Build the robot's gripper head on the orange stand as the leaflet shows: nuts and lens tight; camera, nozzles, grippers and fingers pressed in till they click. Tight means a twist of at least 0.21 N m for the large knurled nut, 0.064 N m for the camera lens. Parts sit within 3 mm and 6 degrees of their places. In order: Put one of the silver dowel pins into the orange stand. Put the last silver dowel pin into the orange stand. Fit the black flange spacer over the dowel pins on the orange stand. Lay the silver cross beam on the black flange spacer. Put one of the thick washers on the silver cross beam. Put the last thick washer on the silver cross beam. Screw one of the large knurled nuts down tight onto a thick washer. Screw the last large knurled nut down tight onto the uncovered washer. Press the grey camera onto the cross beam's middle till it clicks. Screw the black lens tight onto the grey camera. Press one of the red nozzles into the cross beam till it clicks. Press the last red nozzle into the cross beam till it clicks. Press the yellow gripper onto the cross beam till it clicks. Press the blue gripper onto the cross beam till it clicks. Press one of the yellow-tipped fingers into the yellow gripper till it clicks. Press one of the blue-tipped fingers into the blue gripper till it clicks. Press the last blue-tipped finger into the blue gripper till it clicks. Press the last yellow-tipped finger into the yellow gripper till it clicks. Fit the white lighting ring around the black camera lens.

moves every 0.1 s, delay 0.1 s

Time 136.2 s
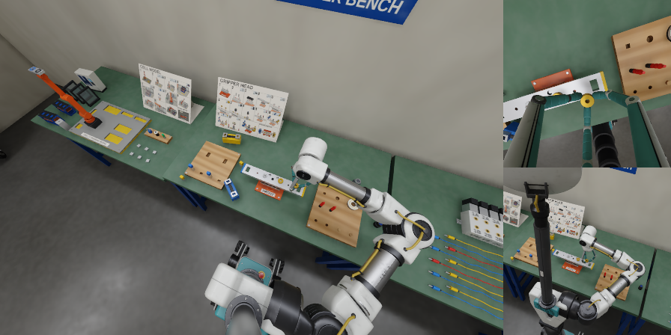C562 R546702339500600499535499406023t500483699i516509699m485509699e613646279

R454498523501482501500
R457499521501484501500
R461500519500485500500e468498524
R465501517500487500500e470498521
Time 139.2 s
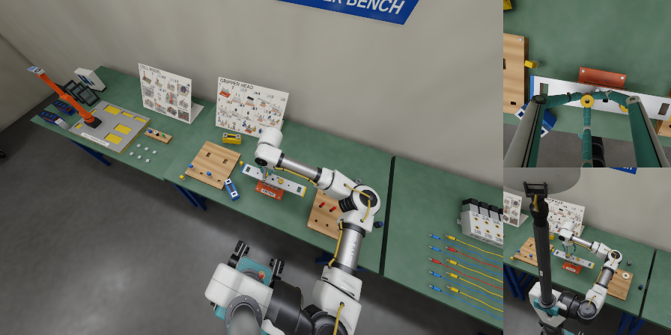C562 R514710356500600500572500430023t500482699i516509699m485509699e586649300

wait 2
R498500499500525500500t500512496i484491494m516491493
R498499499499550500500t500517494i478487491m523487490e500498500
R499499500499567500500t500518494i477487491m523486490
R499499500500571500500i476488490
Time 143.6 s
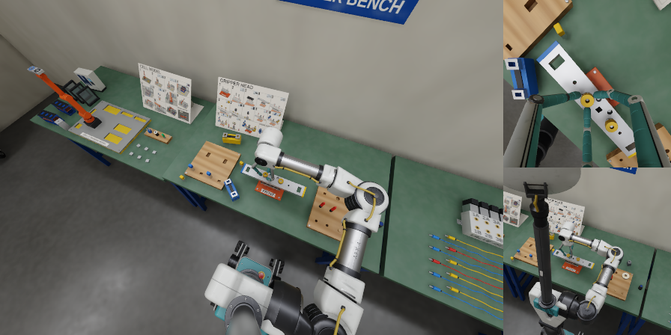C562 R514711355500600499600500499030t500479699i519510699m482511699e586640299

R499499499500432500500i501501501m499501501
R499499500500429500500m499501501
R499499500500428500500
R499499500500428500500m499500500e501505500
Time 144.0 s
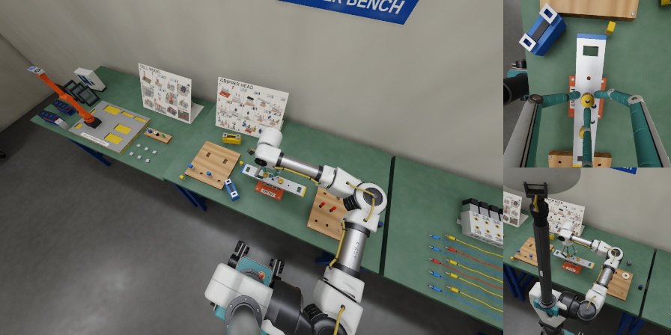C562 R514711355500600500577500564032t500478699i520511699m481511699e586642299

R499499499500429500500t500499500
R499499499500429499500
R498499499500429499500
R498499500500428500500e499505501
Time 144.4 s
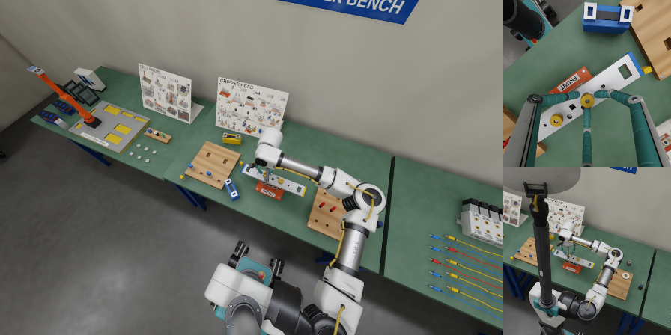C562 R514711355500600500488500599033t500477699i520511699m480511699e587644299

R498499499500428500500
R499499499500428500500
R499500499500429500500
R499500500500429500500e500503500
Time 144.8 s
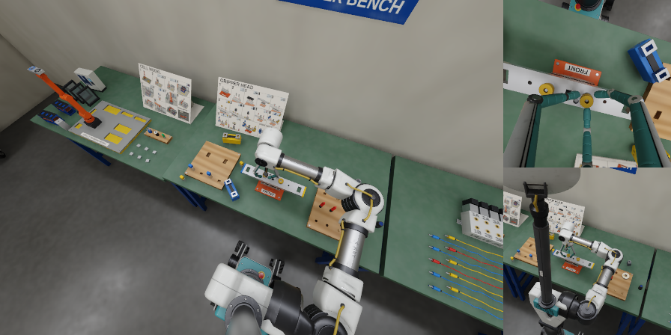C562 R514711355500600500422500562033t500477699i520511699m480511699e587646299

R499499500500429500500
R499499500501428500500
R499499499501428500500
R499499499500428499500e499503501
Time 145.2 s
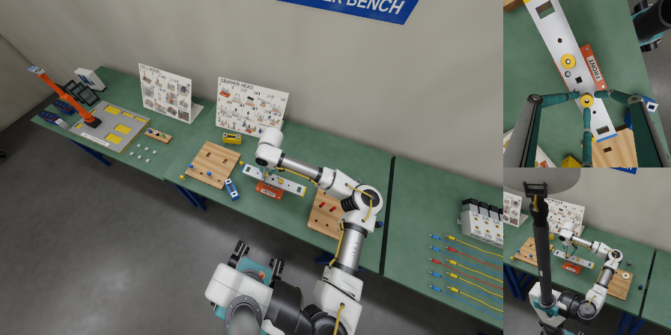C562 R514711356499600500405499468033t500477699i520511699m480511699e587647300

R498499499500429499500
R498499500500429499500
R499499500500429500500e500503500
R499499500500428500500
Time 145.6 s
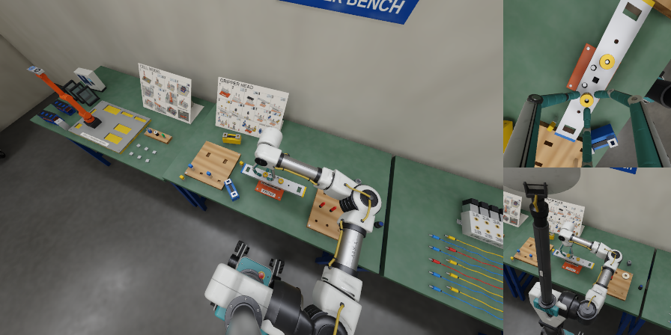C562 R514711355500600500464499407033t500477699i520511699m480511699e586648300

R499499499500428500500
R498499499501428500500e502502499
R499499500500429500500
R499499500500442500500t500504500i496498500m504498500
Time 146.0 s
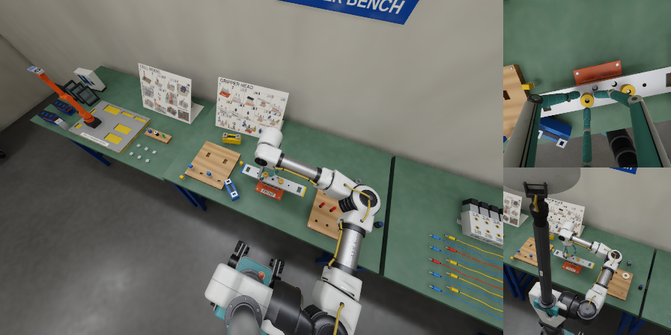C562 R514711355500600500550500414033t500477699i520511699m480511699e586649300

R499499499500465500500
Rt500504500i496498500m504498500
R499499499t500504500i500499500m504498500
Rt500499500m504497500
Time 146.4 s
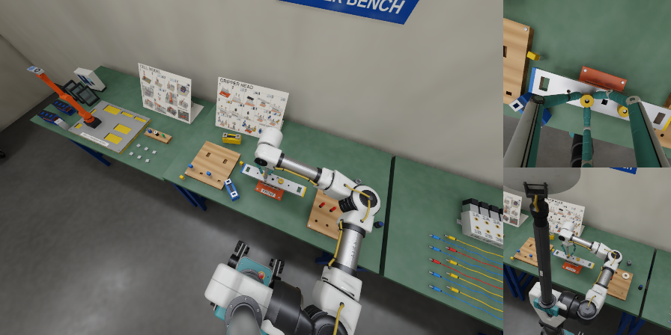C562 R514710355500600500581500441026t500480700i517510700m483510700e586649300

Rt500504499i494496498m505497498
Rt500511496i484491494m513492494
Rt500514495i481490493m517490493
hold
Ri482490493
Rt500513496m517490493
Ri481489493
Rm518489493
Rt500514496i480489493
R499499499500513500500i480489492m519488492
R499499499500537500500t500515495i479488492m520488492
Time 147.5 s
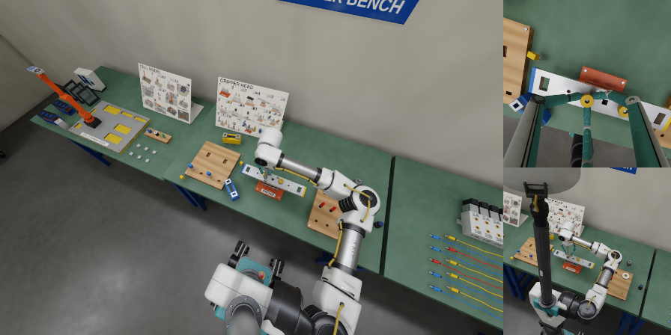C562 R514711355500600500581500441023t500482699i516509699m485509699e586650300

R499499499500559500500e500497500
R499499499500569500500t500516495i478488492
R499499499500572500500i478488491m521488491
R499499499500572500500t500518494i475487490m523486490
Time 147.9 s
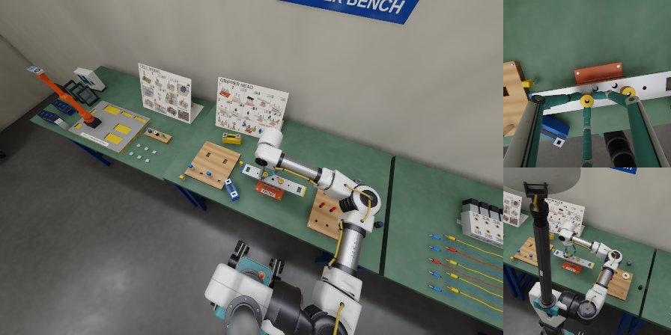C562 R514711355500600500545500411023t500482699i516509699m485509699e586649299

R499499499500573500500e500497500
R499499499500573500500i476487490
R499499499500573500500
R499499499500572500500e500496500
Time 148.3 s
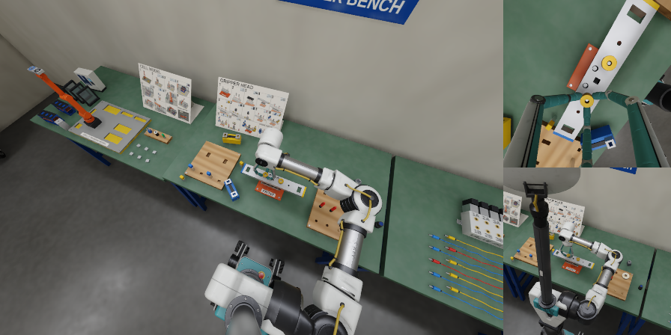C562 R514711355499600500448500414022t500482699i515509699m485508699e587648299

R499499499500572500500
R498499499500572500500
R498499499500573500500
R498499499499573500500e499496500
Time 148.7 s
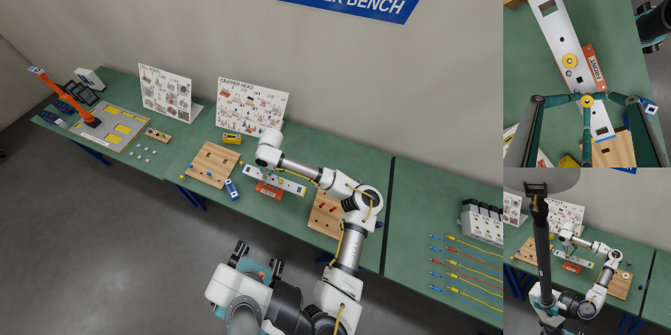C562 R514711355500600501401500487022t500482699i515509699m485508699e587647299

R499499499500573500500
R499499499500572500500
R499499499500572500500e500496500
R498499499500572500500
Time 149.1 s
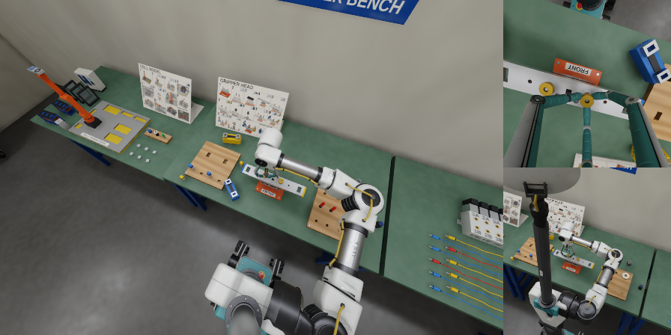C562 R514711355500600501428500569022t500483698i515509699m485508699e587646299

R498499499500573500500
R498499499500573500500e499495500
R498499499500573500500
R498499499500572500500
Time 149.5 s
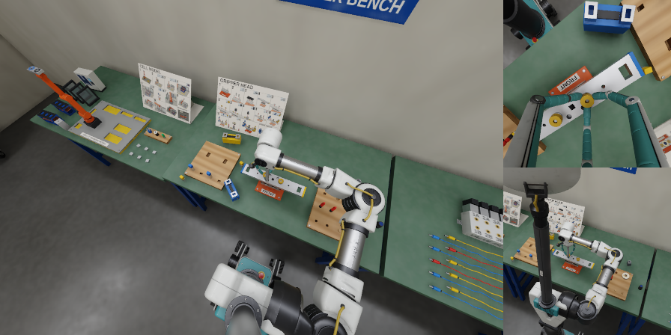C562 R514711355500600500498500600022t500483698i515509699m485509699e586644299

R498499499500572500500
R499499499500572500500e501495499
R499499499500572500500i476485490m524487490
R499499499500570500500
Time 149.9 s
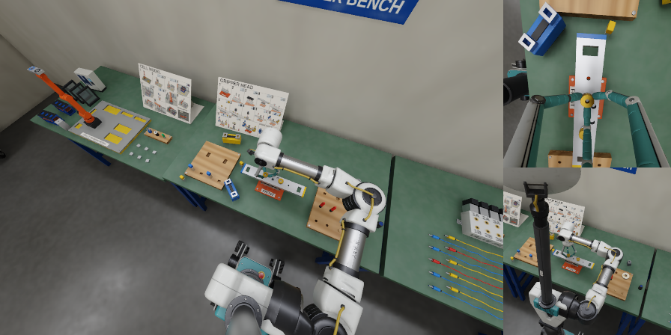C562 R514711355500600500583500555022t500483698i515509699m485509699e586642299

R498499499500556500500
R498499499500533500500
hold
Ri475487490m523485490
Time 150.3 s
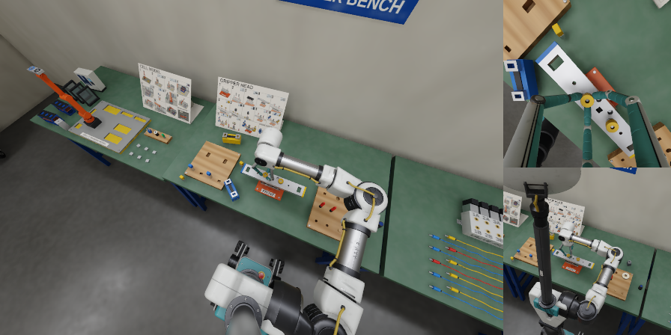C562 R514711355500600499599500488022t500483698i516509699m486509699e586641299

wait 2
Rt500509498i487493496m512493496
Rt500499500i500499500m501500500
Ri501500500m499501500
R499499500t500498500i501500500m499501500
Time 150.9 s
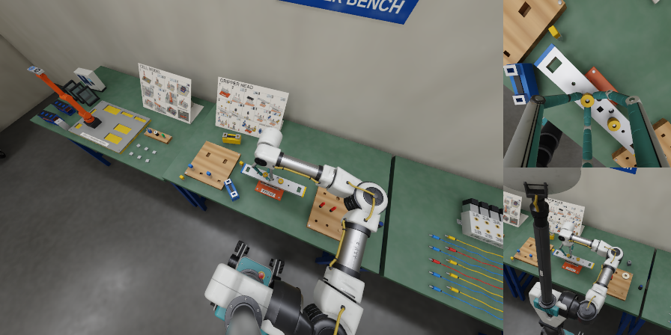C562 R514711355500600499599500486025t500481699i517510700m485510699e586641299

R499499500t500498500i501500500m498501500
Ri501500500
hold
Ri501501500
R499499499500487500500m498500500e500500500
R499499499501463500500t500499501
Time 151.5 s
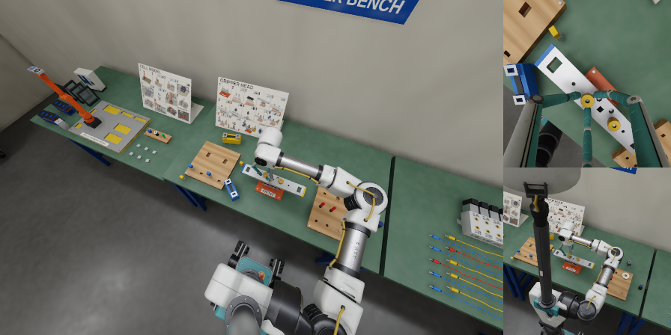C562 R514711355500600499599500487030t500479699i519511700m483511700e586641299

R499499499501442500500t500498501
R499499500500432500500e501505500
R499499500500429500500
R498499500500429499500
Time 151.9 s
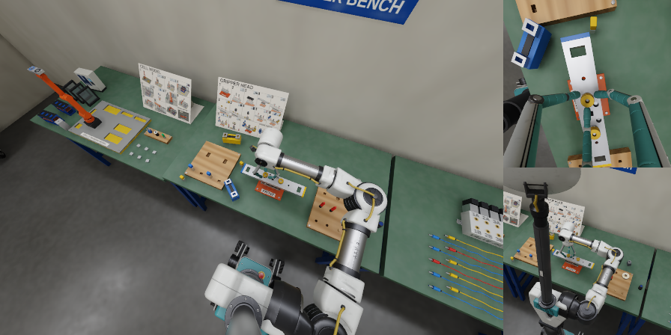C562 R514711355500600500585500552032t500477700i519511700m481511700e587642299

R498499499500429500500
R499499499500429500500e501506500
R499499499500428500500
R499499500500428500500
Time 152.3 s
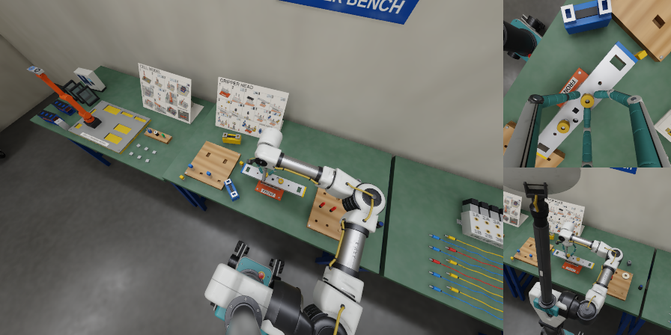C562 R514711355500600500525500597032t500477700i519511700m481511700e587644299

R498499499500428500500e500504500
R498500500500429500500
R499499499501429500500
R499499499501429499500
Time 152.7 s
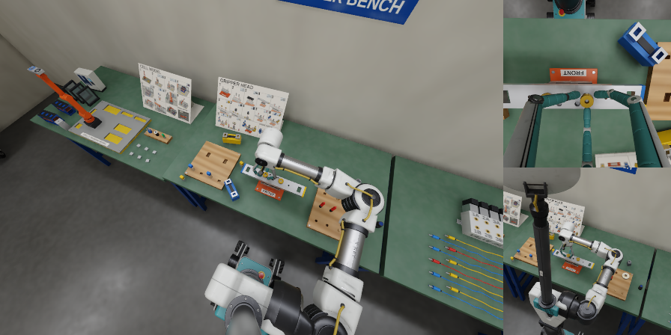C562 R514711355500600500432500573032t500477700i519511700m481511700e587646299

R499499499500428499500e500503500
R498499500500428499500
R498499500500428500500
R499499500500429500500e502503499
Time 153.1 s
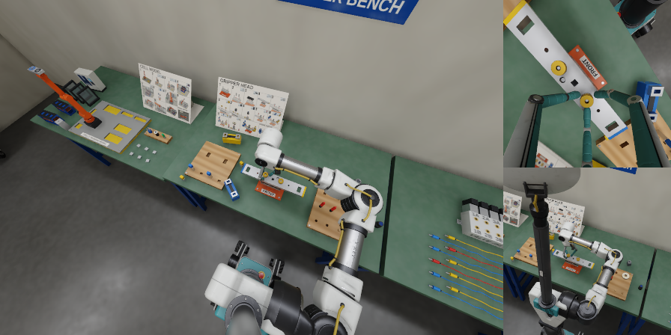C562 R514711355500600500400500493032t500477700i519511700m481511700e587647300

R499499499500429500500
R499499499500429500500
R498499499500428500500
R499500500500428500500e500502500
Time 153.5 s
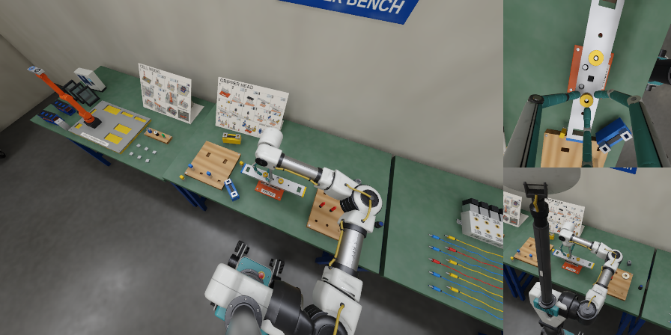C562 R514711355499600500442499419032t500477700i519511700m481511700e587648299

R499499500501428500500
R499499500501429500500
R499499499501429500500
R499499499500429499500e498502501
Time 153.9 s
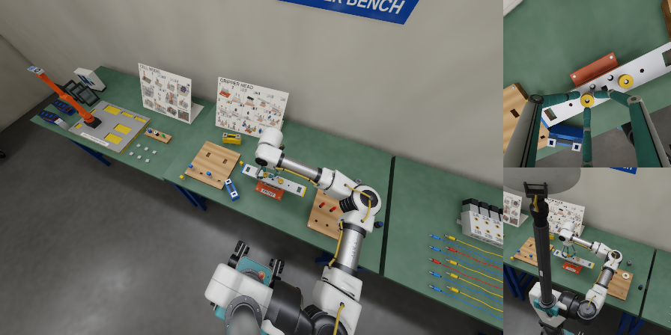C562 R514711355499600500526500404032t500477700i519511700m481511700e586649300

R498499499500441500500t500506500i495497500m504497500
R498499500500465500500
Rt500506500i495497500m504497500
Rt500502500i498498499m501500500
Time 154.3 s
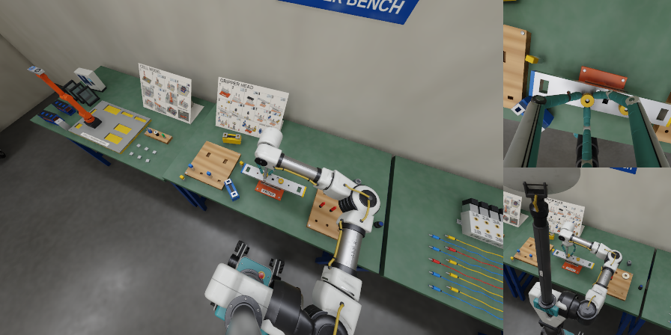C562 R514711355500600500577500436026t500481700i517511700m483509700e586650300

Rt500509497i490493496m511495496
Rt500516494i481487492m520490492
Rt500521492i475484489m526486489
R499499499i475484489
Rt500513496i482488493m518491494
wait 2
R499499499500524500500
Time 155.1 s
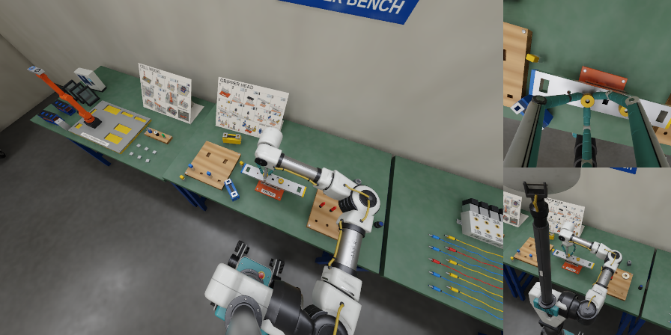C562 R514711355500600500578500438023t500483699i516510700m485508699e586650300

R499499499500549500500e502498499
R499499499500567500500
R499499499500572500500
R499499499500573499500t500515495i480488492m517490493
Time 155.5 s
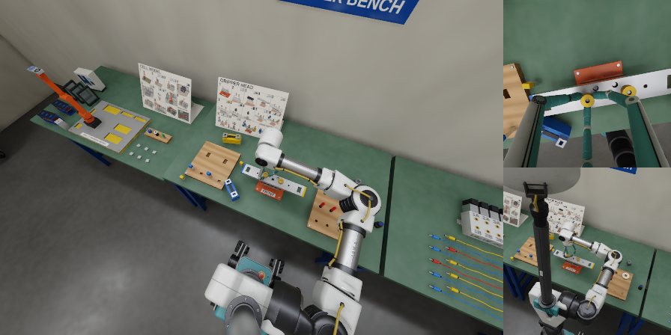C562 R514711355499600500532500405023t500483699i516509700m486509699e587649299

R499499499500572499500t500517494i477487491m519488492e501497499
R499499499500572500500t500519493i475486489m522487490
R499499499500572500500t500520493i474486489m523487490
R499499499500573500500e501497499
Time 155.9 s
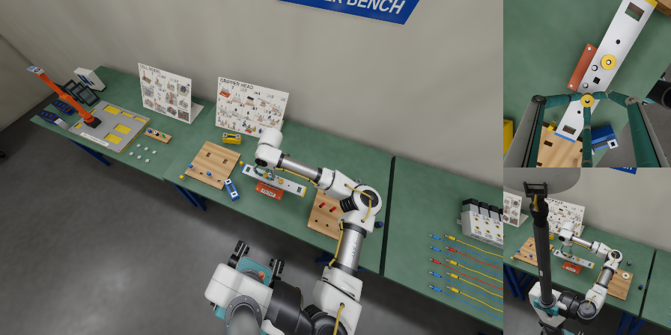C562 R514711355500600500446500416022t500483699i516509700m485508699e587648299

R499499498500573500500i475485489
R499499498500573500500
R498499498500572500500e500497500
R498499498500572500500
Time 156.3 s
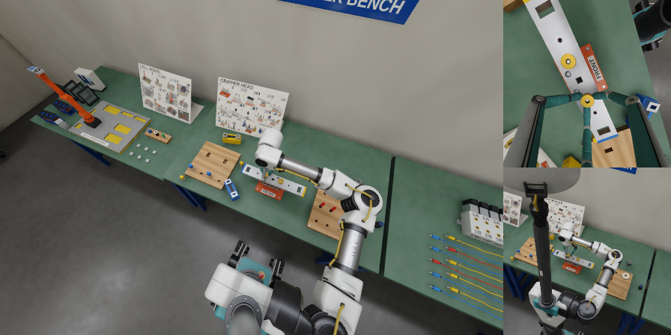C562 R514711355500600501402500480022t500483699i515510699m485508699e587648299

R498499499500572500500
R498499499500572501500e501496499
R498499499500573501500
R498499499500573500500
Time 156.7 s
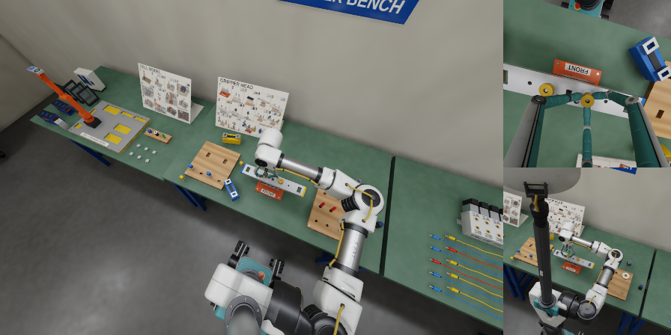C562 R514711355500600501430500572022t500483699i516510699m485508699e587646299

R497499499500573500500
R497499499500572500500e499496500
R498499499500572500500
R498499500500572500500
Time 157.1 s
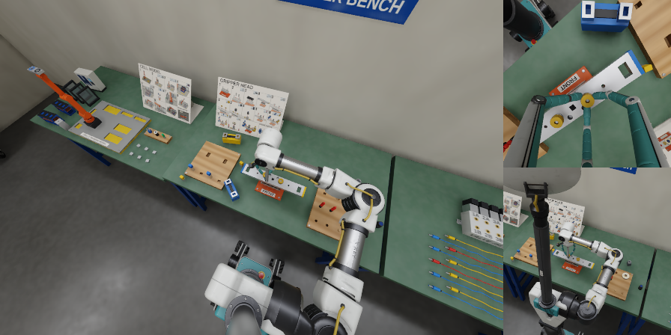C562 R514711355500600500513500599022t500483699i516510700m485509699e586645299

R498499500500573500500e501495499
R498499500500573500500
R498499500500573500500
R498499500500572500500e502494498
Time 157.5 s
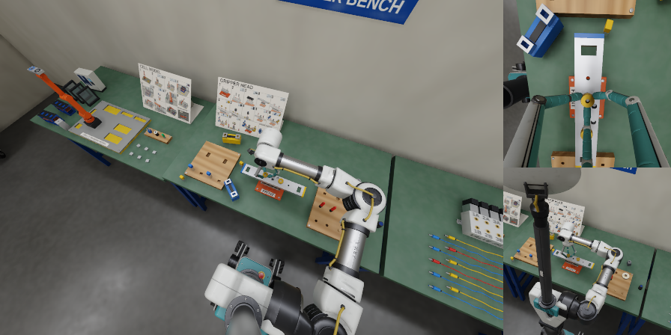C562 R514711355500600499585500552022t500483699i516510699m485509699e586643299

R499499500501568500500
R499499500501548500500
hold
Rt500516495i479487492m520488492
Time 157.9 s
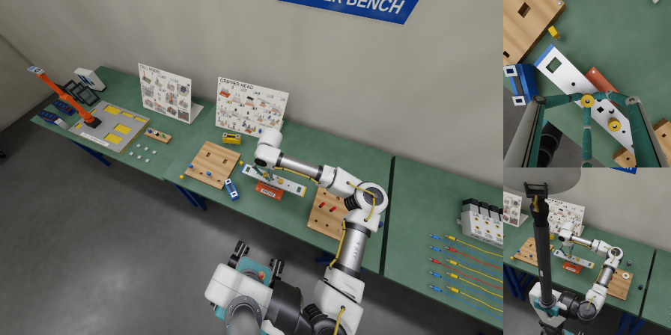C562 R514711355500600500598500482022t500483699i516510700m485509699e586640299

Rt500513496i482489493m516490493
hold
Rt500510497i486491495m513493495
Rt500503499i495497499m505497499
Rt500499500i501500500m500500501
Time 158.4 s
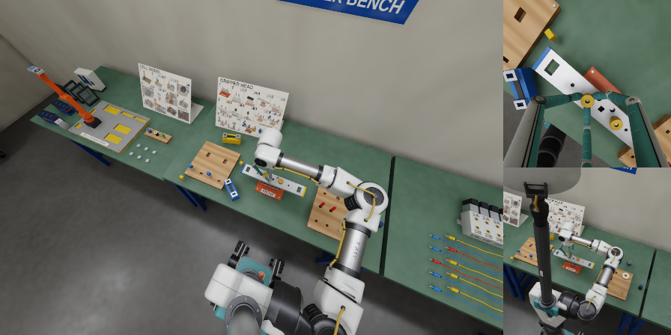C562 R514711355500600500598500479023t500483699i516510700m485508699e586640299

Rt500499500i501501500m499501500
Rt500499500i502501500
Rt500498500i502501500m499501500
Rt500497500i502501500m498501500
Rt500498500m498502500
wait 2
R499499499500497500500t500499500
R499499499500477500500
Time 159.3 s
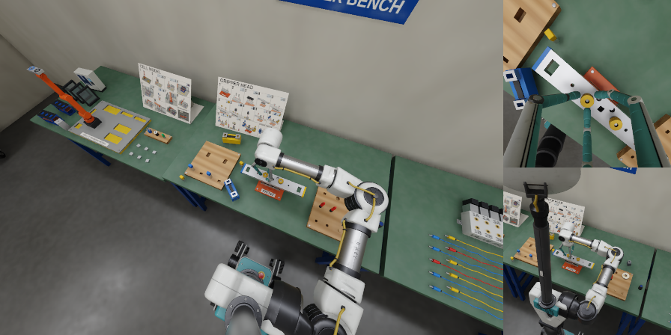C562 R514711355500600500598500479032t500478699i519512700m481512700e586640299

R499499499500455500500
R498499499500439499500i500499499
R498499499500434499500e499505501
R498499499500433500500
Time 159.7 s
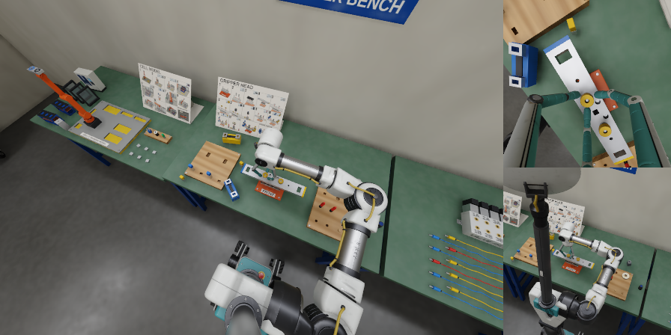C562 R514711355500600500597500523033t500477699i519512700m481512700e587642299

R499499500500433500500
R499500500500433500500e501506500
R499500500500433499500
R498499499500433499500
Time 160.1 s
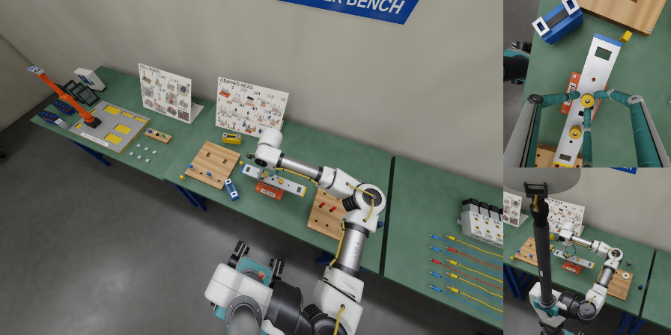C562 R514711355500600500548500587033t500477699i519511699m481512700e587644299

R498499499500432500500e499504501
R499499499500432500500
R499499500500433500500
R499499499500433500500
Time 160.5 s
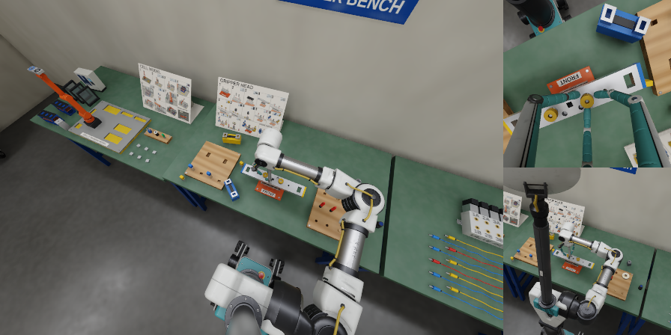C562 R514711355500600500467500595033t500477699i519511699m481512700e587645299

R499499499500433499500e500503500
R499499499500432499500
R499499499500432499500
R498499500500432500500
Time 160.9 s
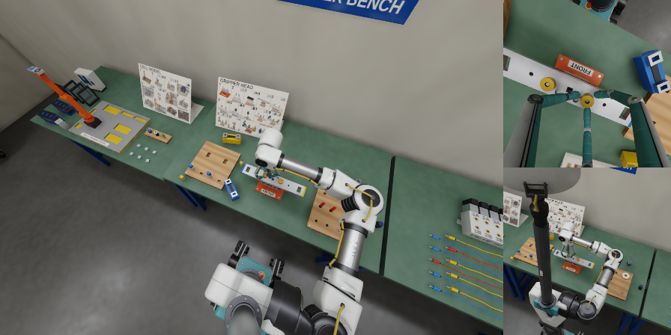C562 R514711355500600500408500540033t500477699i519511699m481512700e587647299

R498499500500433500500e500503500
R498499500500433500500
R499499499500433500500
R499499500500433500500
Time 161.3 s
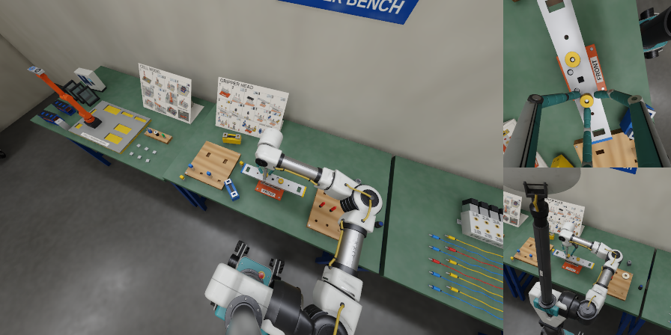C562 R514711355500600500409500458033t500477699i519511699m481512700e587648300

R499499500500433500500e500501500
R499499499501432500500
R499499499501432500500
R499499499501433500500
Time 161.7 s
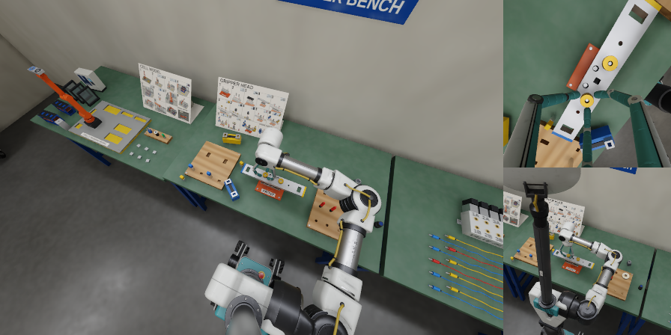C562 R514711355499600500470499405033t500477699i519511699m481512700e587649300

R499500500500433499500e499502501
R498500500500433499500
R498499499500436500500t500503500i498499500m502498500
R499498499500456500500t500505500i496498500m504497500
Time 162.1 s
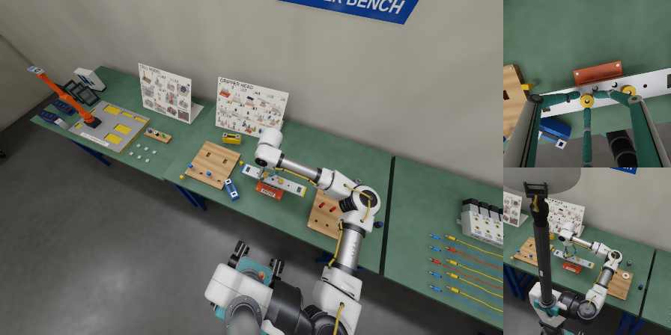C562 R514711355500600500550500414033t500477699i519511699m481512700e586649300

R499499499500478500500t500505500m504497500
Rt500505500i496498500m505497500
Rt500502499i499499499m502499499
Rt500508497i490493496m511494496
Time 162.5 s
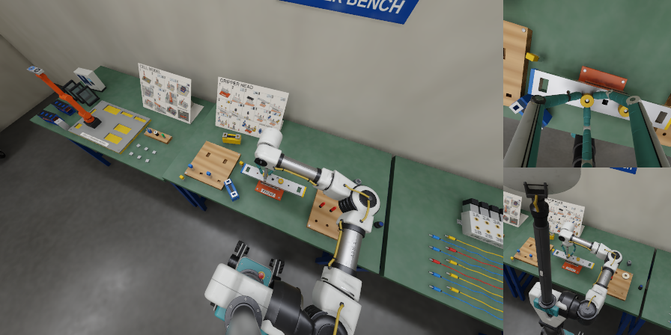C562 R514711355500600500580500439026t500481700i517510700m484509700e586650300

R499499499500500500500t500515494i481488492m520489491
Rt500520493i476485490m525486489
Rm524486490
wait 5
R499498499
hold
hold
R499498499500525500500e501497499
R499498499500550500500
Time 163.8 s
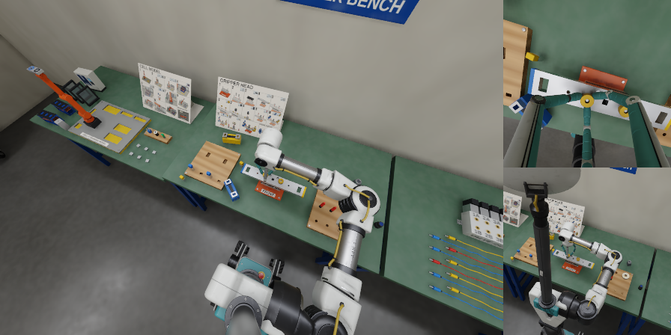C562 R514711355500600499579500438022t500483699i516509699m486508699e586650299

R499498499500567500500
R499498499500571500500
R499498499500572500500e500497500
R499498499500573500500
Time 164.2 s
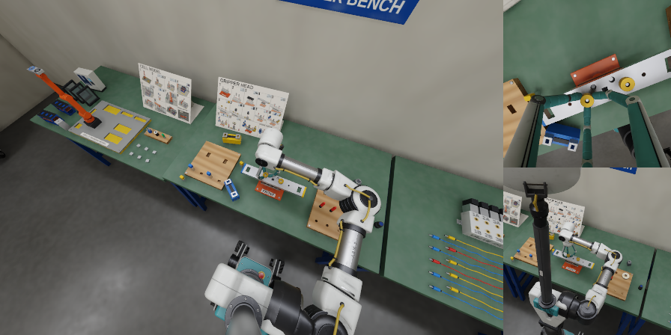C562 R514711355499600500511500401022t500482699i516509699m486509699e587650299

R499498499500573499500
R499498499500572499500e500496500
R499498499500572500500
R499498498500572500500
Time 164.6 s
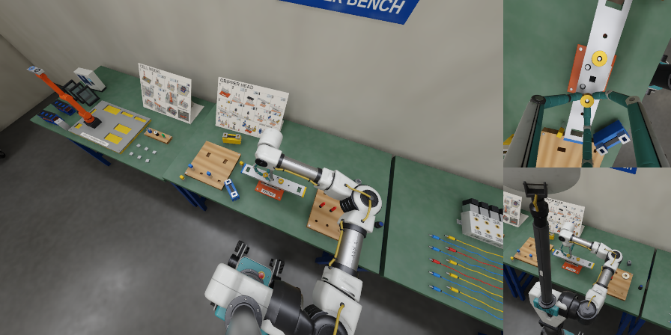C562 R514711355500600500429500429022t500483699i515509699m485509699e587648299

R499498498500573500500e500497500
R499498498500573500500
R498498498500573500500
R499498498500572500500e499495500
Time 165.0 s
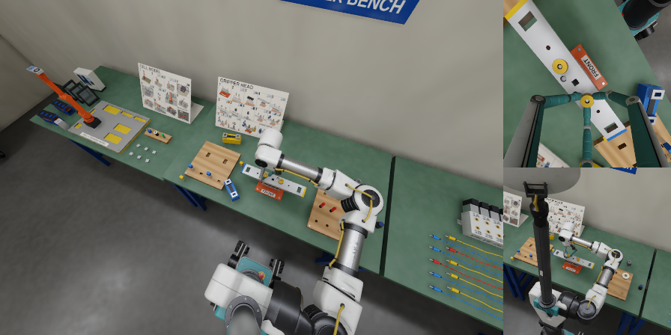C562 R514711355500600501401500511022t500483699i515509699m485509699e587647299

R498498499500572500500
R498498499500572500500
R498498499500573500500
R498498499500573501500e500496500
